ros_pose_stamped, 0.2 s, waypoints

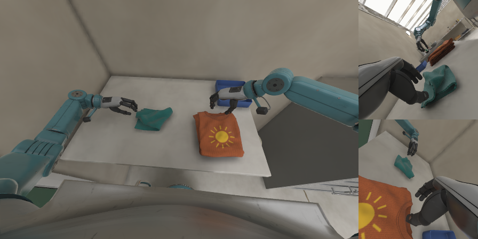R 474 -149 982, 3 7 -100, 43 90 7, 50, tips 15 14 125, 21 80 126, 4 79 126. L 482 282 909, 12 -58 -81, -16 79 -59, 34, tips 15 -23 124, 21 -71 125, 4 -72 126. Base. Head 5 56. Camera 122 6 1402, 56 4 -83, 8 -100 0
right_pose: {position: {x: 0.4740, y: -0.1494, z: 0.9819}, orientation: {x: 0.218, y: 0.975, z: 0.036, w: 0.008}}
right_gripper: {position: 0.0501}
right_thumb: {thumb_x: 0.0146, thumb_y: 0.0143, thumb_z: 0.1246}
right_index: {index_x: 0.0212, index_y: 0.0796, index_z: 0.1257}
right_middle: {middle_x: 0.0040, middle_y: 0.0791, middle_z: 0.1256}
left_pose: {position: {x: 0.4822, y: 0.2823, z: 0.9095}, orientation: {x: -0.096, y: 0.946, z: -0.307, w: 0.030}}
left_gripper: {position: 0.0339}
left_thumb: {thumb_x: 0.0146, thumb_y: -0.0226, thumb_z: 0.1243}
left_index: {index_x: 0.0212, index_y: -0.0714, index_z: 0.1253}
left_middle: {middle_x: 0.0039, middle_y: -0.0716, middle_z: 0.1255}
base: {forward: 0.0000, left: 0.0000, turn_left: 0.000}
head: {pan: 0.080, tilt: 0.980}

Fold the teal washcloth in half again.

right_pose: {position: {x: 0.4785, y: -0.1294, z: 0.9814}, orientation: {x: 0.233, y: 0.972, z: 0.030, w: 0.005}}
right_gripper: {position: 0.0503}
right_thumb: {thumb_x: 0.0147, thumb_y: 0.0141, thumb_z: 0.1246}
right_index: {index_x: 0.0212, index_y: 0.0786, index_z: 0.1257}
right_middle: {middle_x: 0.0040, middle_y: 0.0783, middle_z: 0.1255}
left_pose: {position: {x: 0.4810, y: 0.2836, z: 0.9116}, orientation: {x: -0.094, y: 0.947, z: -0.305, w: 0.030}}
left_gripper: {position: 0.0341}
left_thumb: {thumb_x: 0.0148, thumb_y: -0.0223, thumb_z: 0.1243}
left_index: {index_x: 0.0211, index_y: -0.0715, index_z: 0.1253}
head: {pan: 0.079, tilt: 0.980}
